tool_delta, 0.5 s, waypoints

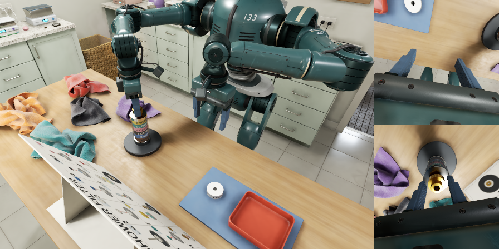R -162 446 607, 1 100 0, 24 0 -97, 42. L 69 419 519, -1 100 -1, -78 0 62, 80. Base. Camera 610, 0 65 76, 100 -1 0

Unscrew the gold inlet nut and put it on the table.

R500500500500500581484 L500500500 B500500500
